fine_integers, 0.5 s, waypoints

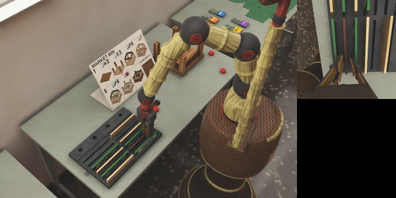R 423 238 871, 0 0 -100, 99 -16 0, 24. Base. Camera -118 1140 2306, 34 -57 -75, -86 -50 0
42305,23803,87106,-23909,-20299,2,2390,0,0,0

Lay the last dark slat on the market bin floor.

42208,23774,86771,-23961,-20306,54,0,5,3,0
